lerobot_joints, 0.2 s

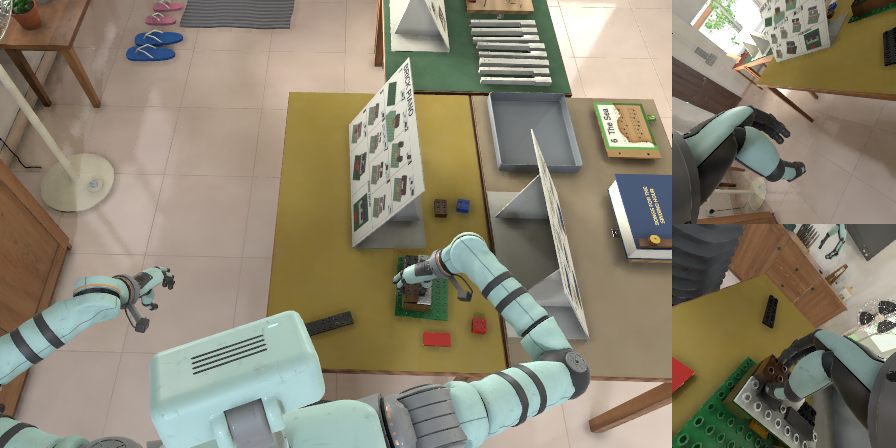R joints 11 72 -10 105 124 -79 -36, 394 -348 856, -1 0 -100, 29 96 0, 27, tips 11 19 105, 17 59 105, 4 59 106. L joints 55 79 -48 128 86 -66 50, 447 202 958, 0 0 -100, -82 57 0, 39, tips 12 -13 104, 18 -65 105, 3 -65 105. Torso joints 237. Base. Camera -76 -69 2014, 50 -10 -86, -20 -98 0
{"right_j1.pos": 10.8, "right_j2.pos": 71.5, "right_j3.pos": -10.2, "right_j4.pos": 105.3, "right_j5.pos": 124.3, "right_j6.pos": -79.4, "right_j7.pos": -36.2, "right_grip.pos": 34, "right_thumb_x.pos": 11.4, "right_thumb_y.pos": 19.1, "right_thumb_z.pos": 104.5, "right_index_x.pos": 17.3, "right_index_y.pos": 58.6, "right_index_z.pos": 104.9, "right_middle_x.pos": 3.8, "right_middle_y.pos": 59.3, "right_middle_z.pos": 105.6, "left_j1.pos": 55.0, "left_j2.pos": 78.7, "left_j3.pos": -47.5, "left_j4.pos": 128.1, "left_j5.pos": 85.6, "left_j6.pos": -66.4, "left_j7.pos": 49.7, "left_grip.pos": 48, "left_thumb_x.pos": 12.4, "left_thumb_y.pos": -13.5, "left_thumb_z.pos": 104.1, "left_index_x.pos": 17.8, "left_index_y.pos": -64.6, "left_index_z.pos": 105.0, "left_middle_x.pos": 3.2, "left_middle_y.pos": -64.9, "left_middle_z.pos": 105.1, "t1.pos": 237.4, "forward.pos": 0.0, "left.pos": 0.0, "turn_left.pos": 0.0}

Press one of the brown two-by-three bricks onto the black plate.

{"right_j1.pos": 9.5, "right_j2.pos": 71.6, "right_j3.pos": -9.2, "right_j4.pos": 105.8, "right_j5.pos": 123.7, "right_j6.pos": -78.0, "right_j7.pos": -35.6, "right_grip.pos": 16, "right_thumb_x.pos": 13.7, "right_thumb_y.pos": 28.9, "right_thumb_z.pos": 102.7, "right_index_x.pos": 17.6, "right_index_y.pos": 52.0, "right_index_z.pos": 103.1, "right_middle_x.pos": 4.0, "right_middle_y.pos": 56.2, "right_middle_z.pos": 104.8, "left_j1.pos": 55.0, "left_j2.pos": 78.9, "left_j3.pos": -47.5, "left_j4.pos": 128.3, "left_j5.pos": 85.6, "left_j6.pos": -66.4, "left_j7.pos": 49.8, "left_grip.pos": 49, "left_thumb_x.pos": 12.6, "left_thumb_y.pos": -13.2, "left_thumb_z.pos": 104.1, "left_index_x.pos": 17.8, "left_index_y.pos": -65.1, "left_index_z.pos": 105.0, "left_middle_x.pos": 3.2, "left_middle_y.pos": -65.7, "left_middle_z.pos": 105.4, "t1.pos": 237.4, "forward.pos": 0.0, "left.pos": -0.1, "turn_left.pos": 0.0}
